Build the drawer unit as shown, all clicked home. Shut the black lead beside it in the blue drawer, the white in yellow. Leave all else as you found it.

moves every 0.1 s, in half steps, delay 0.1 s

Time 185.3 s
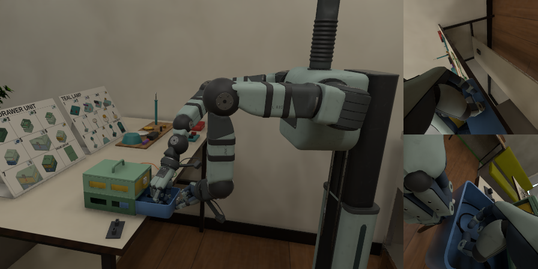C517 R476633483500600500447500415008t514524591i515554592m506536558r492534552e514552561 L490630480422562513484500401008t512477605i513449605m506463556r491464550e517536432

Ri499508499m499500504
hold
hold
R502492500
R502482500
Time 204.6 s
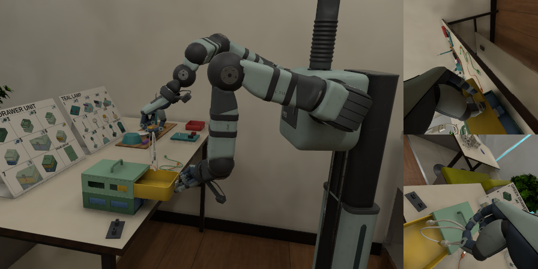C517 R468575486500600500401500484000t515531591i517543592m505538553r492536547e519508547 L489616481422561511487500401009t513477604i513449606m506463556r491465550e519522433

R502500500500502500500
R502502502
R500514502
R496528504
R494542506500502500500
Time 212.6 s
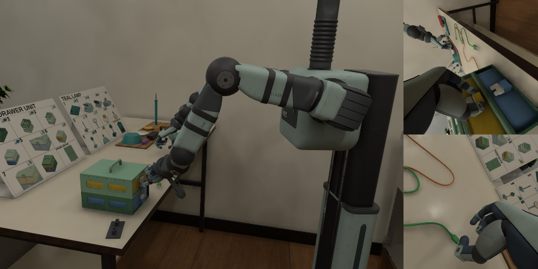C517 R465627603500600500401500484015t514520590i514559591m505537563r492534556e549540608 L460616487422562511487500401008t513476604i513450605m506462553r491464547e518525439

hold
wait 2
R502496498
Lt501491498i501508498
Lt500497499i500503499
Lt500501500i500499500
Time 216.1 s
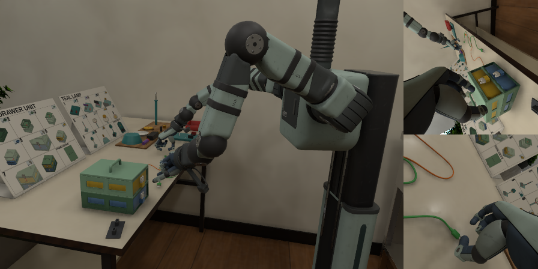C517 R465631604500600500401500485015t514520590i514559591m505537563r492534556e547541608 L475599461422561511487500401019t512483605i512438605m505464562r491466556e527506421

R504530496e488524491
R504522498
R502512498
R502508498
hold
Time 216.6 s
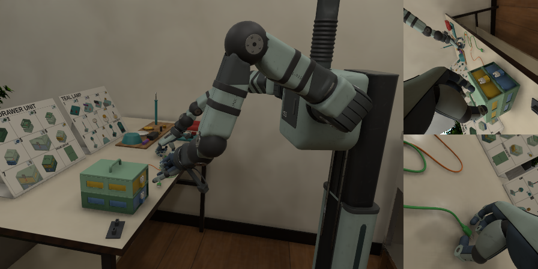C517 R466638604500600500402500482015t514520590i514559591m505537563r492534556e546546606 L475599461422561511487500401019t512483605i512438605m505464562r491466556e527506421

hold
R502498498
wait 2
Ri500500501
hold
Ri499500501
R502498498
Ri499501501
R502498498
hold
Rt500503500i500496500
Rt500505500i501495500
Ri501495500
Ri501495500
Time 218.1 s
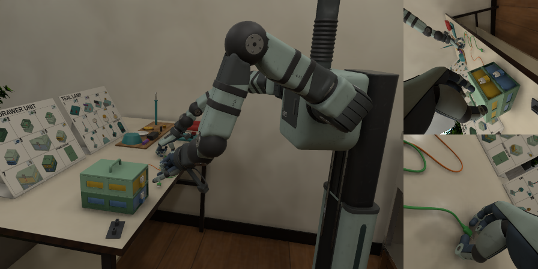C517 R465638604500600500402500483009t514524590i515554592m505537563r492534556e545546606 L475599461422561511487500401019t512483605i512438605m505464562r491466556e527506421

Rt500502500i500495500
Ri500495500
Rt500502500i500495500
Rt500503500i501495500
Rt500501500i500499500
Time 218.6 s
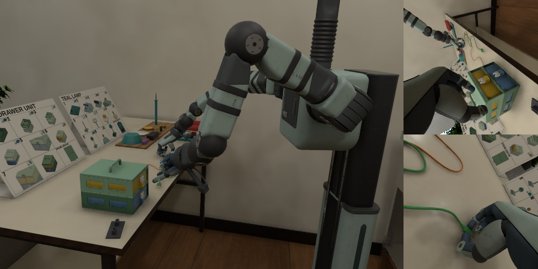C517 R465638604500600500402500483003t514526591i515548592m505537563r492534556e545546606 L475599461422561511487500401019t512483605i512438605m505464562r491466556e527506421

Rt500501499i500498499m500500499r500500499
Rt501503497i501496497m500500497r500500498
Rt501505497i501494496r500500497
Ri501495497m500500497
Rt500507498i501494497m500500497r500500498
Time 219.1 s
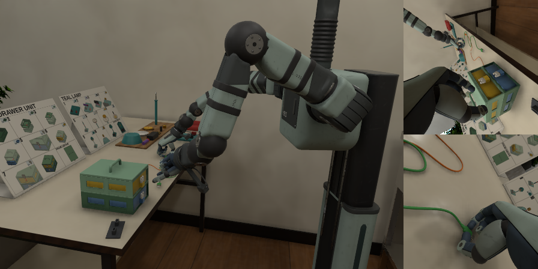C517 R466638604500600500402500483002t515527590i516547591m505537560r492534554e545546606 L475599461422561511487500401019t512483605i512438605m505464562r491466556e527506421

Rr500500498
Rm500500497r500500498
Rr500500498
R502496498
R502492498i501493497m500500498r500500498
R502484498
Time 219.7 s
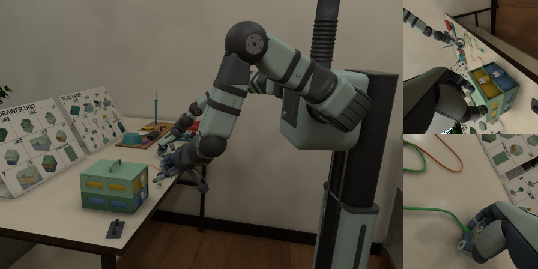C517 R465638604500600500402500482002t514527590i515547592m506537556r492534551e545546606 L475599461422561511487500401019t512483605i512438605m505464562r491466556e527506421

R502478498
R498476500m500501498r500501498
R488474503
R474472507
R464474508
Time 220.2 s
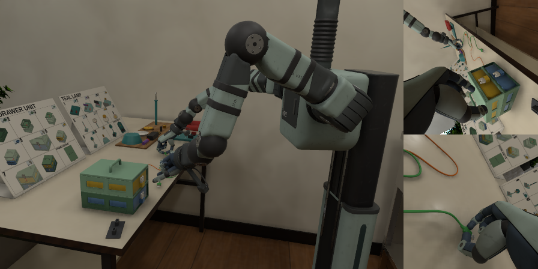C517 R464633605500600500402500483003t514527590i515547592m506538553r492535548e546543607 L475599461422561511487500401019t512483605i512438605m505464562r491466556e527506421

R457480512r500501499
R453488514
R453496514
R453500514
R457506512
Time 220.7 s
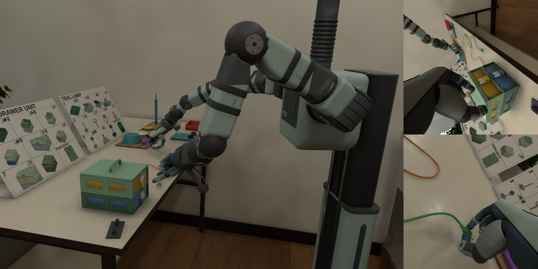C517 R453630608500600500402500483003t514527590i515547592m506538553r492536547e536546599 L475599461422561511487500401019t512483605i512438605m505464562r491466556e527506421

R461510510
R473516511502502502500
R486510503e475590427
R496502496502500502500e492562456
R502494492e497528484
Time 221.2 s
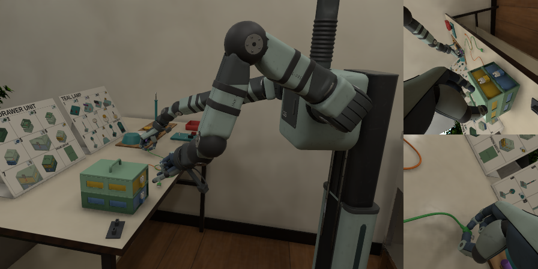C517 R443633612500600500401500483003t514527590i515547592m506538553r492536547e526563582 L475599461422561510487500401019t512483605i512438605m505464562r491466556e527506421

Re500506502
hold
R506496500500500500500
Re498496500
hold
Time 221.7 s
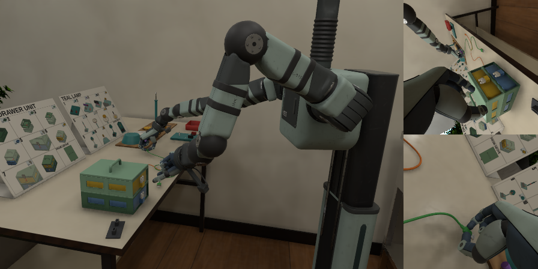C517 R443633611500600500401500483003t514527590i515547592m506538553r492536547e526565581 L475599461422561511487500401019t512483605i512438605m505464562r491466556e527506421

hold
R506498494
R508504492e502496504
R510510492e502504498
R510512492e500514490
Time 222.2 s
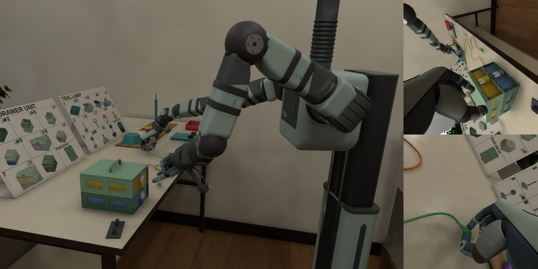C517 R443634611500600500402500483003t514527590i515547592m506538553r492536547e526566581 L475599461422561511487500401019t512483605i512438605m505464562r491466556e527506421

R510512492e500504500
R508508494e505480516
R508500496e501478518
hold
hold
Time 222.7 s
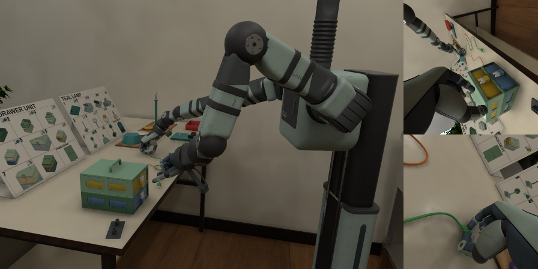C517 R444637610500600500402500483003t514527590i515547592m506538553r492536547e527564583 L475599461422561511487500401019t512483605i512438605m505464562r491466556e527506421

hold
hold
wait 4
Rt501503499i501496498
Rt500499500i500499500
R504494496i500501500
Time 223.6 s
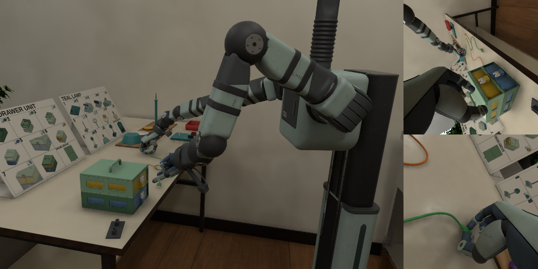C517 R444637610500600500402500483003t514527590i515547592m506538553r492536547e527564583 L475599461422561511487500401019t512483605i512438605m505464562r491466556e527506421

Rt500499500
Rt500499500i500502500
hold
Rt499495500i499505500
Rt500493500i499510499m500499504r500499504
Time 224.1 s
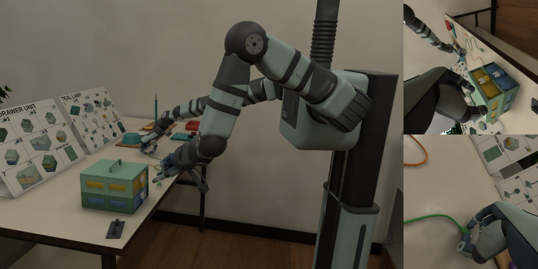C517 R444637610500600500402500483006t514525591i515549592m506538553r492536547e527564582 L475599461422561511487500401019t512483605i512438605m505464562r491466556e527506421

Rt499492500i498511499m500498506r500499505
Rt500495500i499508499m500499507r500500506
Rt500499500m500500505r500499505
Ri500501500m500501504
R504490496r500499502
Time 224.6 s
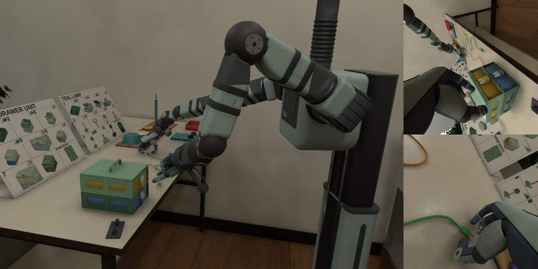C517 R444637610500600500402500483019t514517591i514561591m506536560r492534554e527564582 L475599461422561511487500401019t512483605i512438605m505464562r491466556e527506421

R506480496
R511470488500498500500r500500501
R519464471500494500500
R529468443500484500500
R536478414500476500500
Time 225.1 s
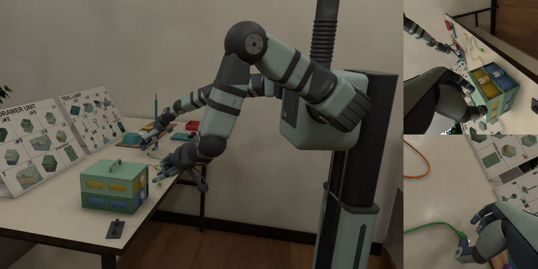C517 R446631606500600500402500479019t514518590i514561591m506537562r492534555e529552590 L475599461422561511487500401019t512483605i512438605m505464562r491466556e527506421

R539486394500470500500
R539490388500468498500
R539490390500466498500
R539490390500466500500
R535492402498472500500
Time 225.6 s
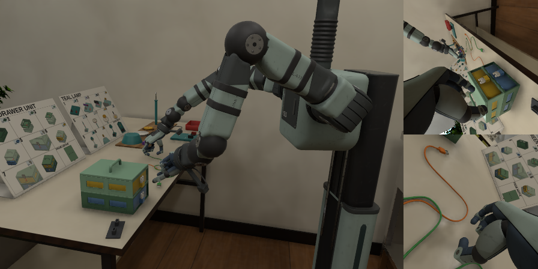C517 R456628577500600501413500451019t514518590i514561591m506537562r492534556e532535596 L475599461422561511487500401019t512483605i512438605m505464562r491466556e527506421

R528492423498478500500
R518494453500486500500
R509496478
hold
hold
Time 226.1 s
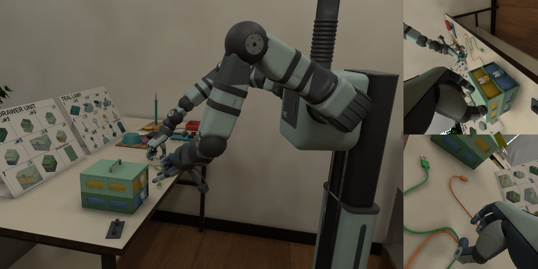C517 R460627566500600500419500441019t514518590i514561591m506537562r492534556e532533595 L475599461422561511487500401019t512483605i512438605m505464562r491466556e527506421

hold
R502498498
hold
R502500498
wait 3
R502508496
R500522494
R500532494
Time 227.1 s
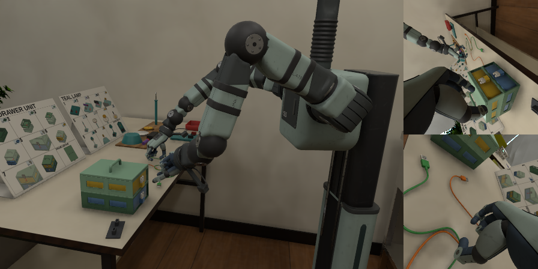C517 R460629565500600500419500441019t514518590i514561591m506537562r492534556e531535594 L475599461422561511487500401019t512483605i512438605m505464562r491466556e527506421

R500534494500500500500
R502530494
R502522496
R502514500
R502508500
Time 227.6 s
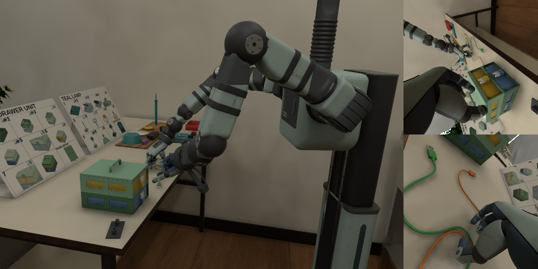C517 R460637564500600500419500441019t514518590i514561591m506537562r492534556e529540591 L475599461422561511487500401019t512483605i512438605m505464562r491466556e527506421

hold
hold
hold
R502498498t500504500i500497500
Rt501505500i501495500
hold
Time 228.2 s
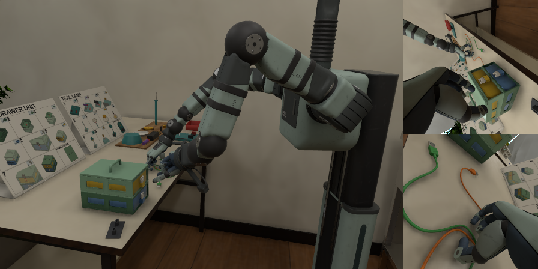C517 R460638564500600500419500442018t514518591i514560591m506537562r492534556e528540591 L475599461422561511487500401019t512483605i512438605m505464562r491466556e527506421

Ri501495500
Rt500502500i500495500
Ri500495500
Rt500502500i500495500
Rt500503500i501495500
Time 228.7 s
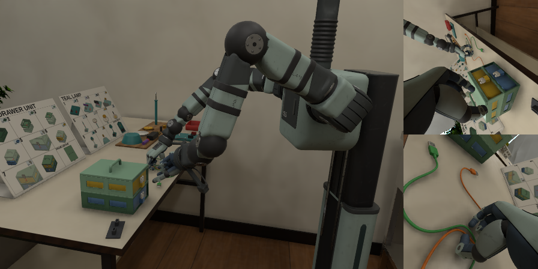C517 R460638564500600500419500441008t514524591i515552592m506537562r492534556e528540591 L475599461422561511487500401019t512483605i512438605m505464562r491466556e527506421

Rt500504500i501495500
Rt500504500i501495500
Rt500503500i500495500
Rt500503500i500495500
Rt500504500i500495499
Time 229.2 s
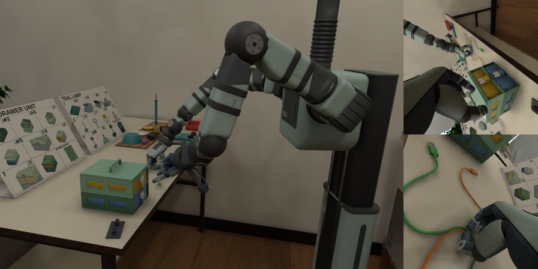C517 R460638564500600500419500441000t515528591i516544592m506537562r492534556e528540591 L475599461422561511487500401019t512483605i512438605m505464562r491466556e527506421

Rt500505500i501495499
Rt500505499i501496498
Rt500502499i500498499
Rt500505497i501495496m500500499r500500499
Rt501507496i502493495m500500497r500500497
Rt501508496i502492495
R502496498m500500497
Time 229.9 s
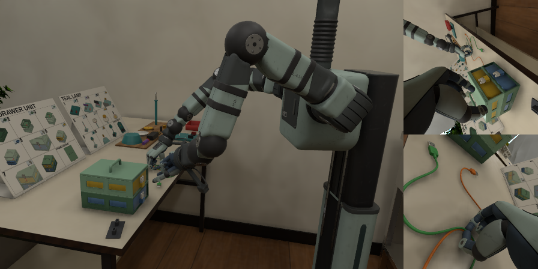C517 R460638564500600500419500442000t515530591i516542592m506537560r492534554e528540591 L475599461422561511487500401019t512483605i512438605m505464562r491466556e527506421

R502492498m500500497r500500498
R502486500r500500498
R502480500m500500497r500500498
R500474502r500500498
R492472506m500500498r500500498
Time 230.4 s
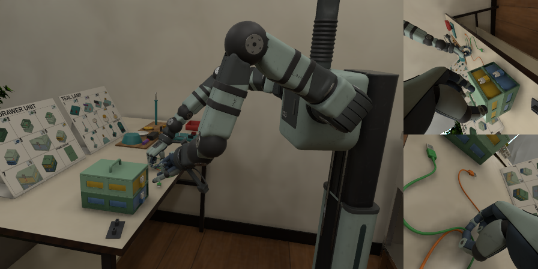C517 R460636564500600500419500441000t515530591i516542592m506537557r492534551e529538592 L475599461422561511487500401019t512483605i512438605m505464562r491466556e527506421

R483474511m500500498r500500498
R475480517m500500498r500501498
R469488519
R469500521m500501499
R471508519r500501499
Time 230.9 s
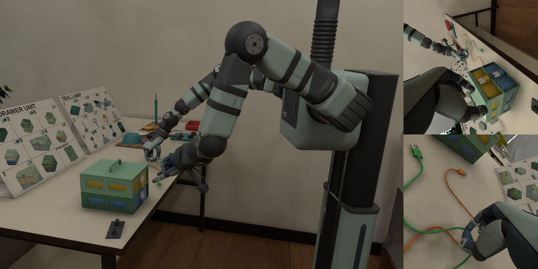C517 R454631568500600500419500442000t515530591i516542592m506537554r492535548e528537591 L475599461422561511487500401019t512483605i512438605m505464562r491466556e527506421

R479518515
R486522509
R494522506
R500516500r500501500
R502510500
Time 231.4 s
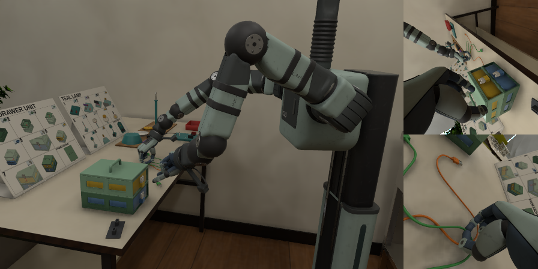C517 R449635572500600500419500441000t515530591i516542592m506538553r492536547e525544586 L475599461422561511487500401019t512483605i512438605m505464562r491466556e527506421

R502504500
R502502498
hold
hold
hold
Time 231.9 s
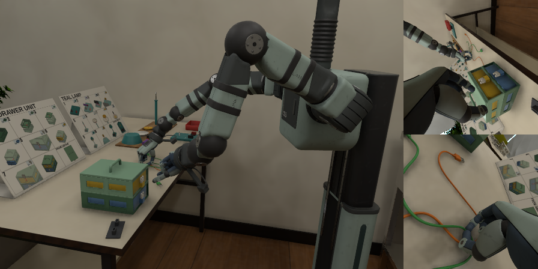C517 R448637572500600500419500442000t515530591i516542592m506538553r492537547e524546586 L475599461422561511487500401019t512483605i512438605m505464562r491466556e527506421

Rt500506497i501495496m500499500
Rt500500498i500503498m500498503r500498503
Rt500493499i499513499m499499507r500499505
Rt499490501i498515500m499499508r500498507
Ri498513501r500499506
Rt500495500i499506500
Rt500499499m500500501
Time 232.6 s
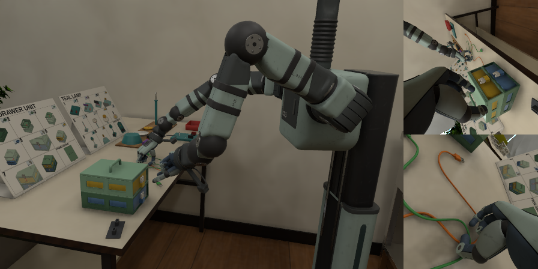C517 R448637572500600500419500442011t514522591i514556592m505536561r492534554e524546586 L475599461422561511487500401019t512483605i512438605m505464562r491466556e527506421

hold
R504492498
R504482498
R506472500500502500500
R512462503500504500500
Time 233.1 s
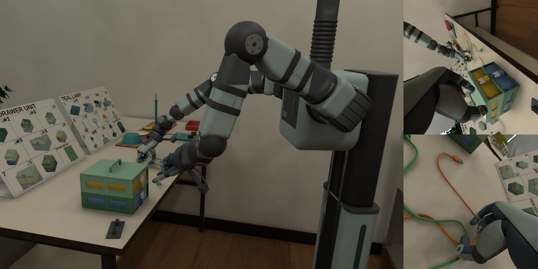C517 R449635572500600500419500442013t514521590i514558591m505536562r492534556e525545586 L475599461422561511487500401019t512483605i512438605m505464562r491466556e527506421

R528464507500514500500e524466533
R547476512500524500500e536466544
R563488517500532500500e546472550
R571492519500536500500e548478548
R571492519500536500500
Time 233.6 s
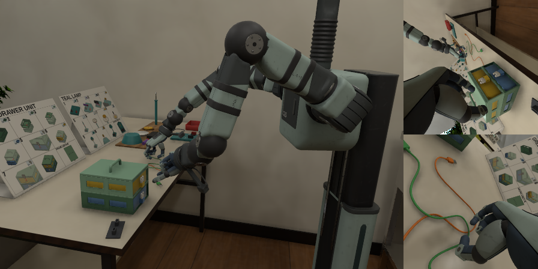C517 R461629576500600500408500461013t514521590i514558591m505536562r492534556e536535599 L475599461422561511487500401019t512483605i512438605m505464562r491466556e527506421

R571492519500536500500
R571494519500538500500
R571494517500538500500
R563494515500532500500
R547494512500524500500
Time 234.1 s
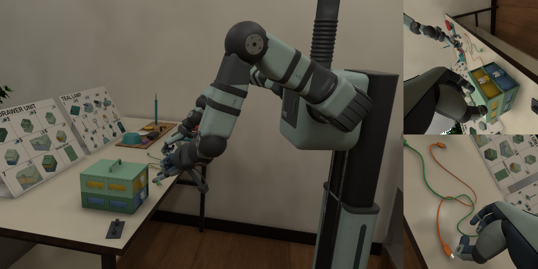C517 R477628580500600500400500491013t514521590i514558591m505536562r492534556e548533608 L475599461422561511487500401019t512483605i512438605m505464562r491466556e527506421

R530496507500516498500
R514498503
hold
hold
hold
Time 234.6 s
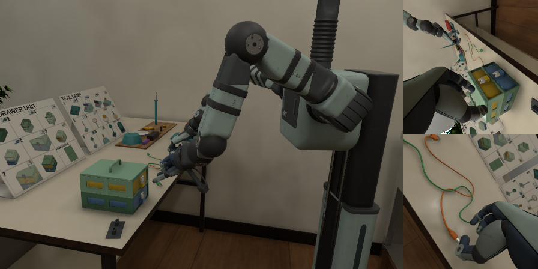C517 R482628582500600500400500500013t514521590i514558591m505536562r492534556e554533611 L475599461422561511487500401019t512483605i512438605m505464562r491466556e527506421

R502508498
R502520498500502502500
R502530500500504500500
R502534500500506500500
R502530498
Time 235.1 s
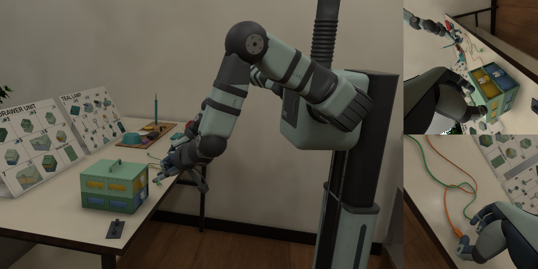C517 R482632582500600500400500502013t514521590i514558591m505536562r492534556e551534610 L475599461422561511487500401019t512483605i512438605m505464562r491466556e527506421

R502522498
R502512498
R502508498
hold
hold
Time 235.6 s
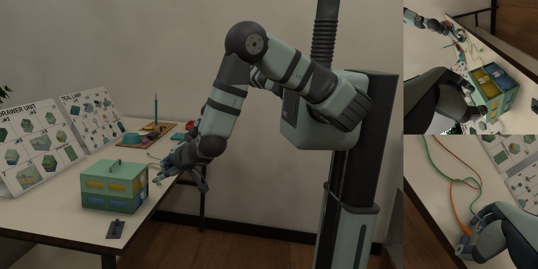C517 R482638582500600500400500504013t514521590i514558591m505536562r492534556e548537608 L475599461422561511487500401019t512483605i512438605m505464562r491466556e527506421

hold
Rt500503500i500497500
Rt500505500i500496500
Ri500496500
Ri500495500
hold
Ri500495500
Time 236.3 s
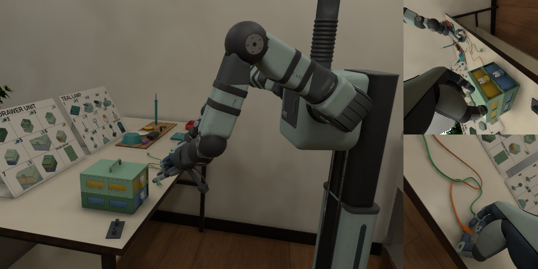C517 R482638582500600500400500504007t514526590i515554591m505536562r492534556e548537608 L475599461422561511487500401019t512483605i512438605m505464562r491466556e527506421

Rt500501500i500495500
Rt501502500i501495500
Rt501503500i501495500
Rt500499500i500499500
Rt500501499i500498498r500500499
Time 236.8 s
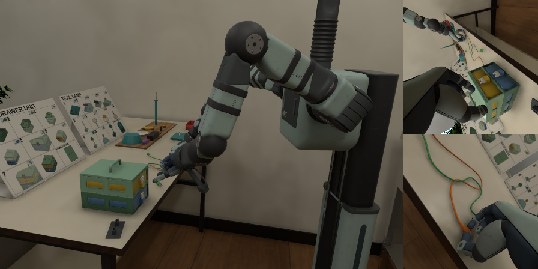C517 R482637582500600500400500504002t515527591i516548592m505536562r492534556e548537608 L475599461422561511487500401019t512483605i512438605m505464562r491466556e527506421

Rt501504498i501496497m500500498r500500497
Rt501506497i501495497m500500497
hold
Rt501506497i501494497m500500497r500500498
Rr500500498
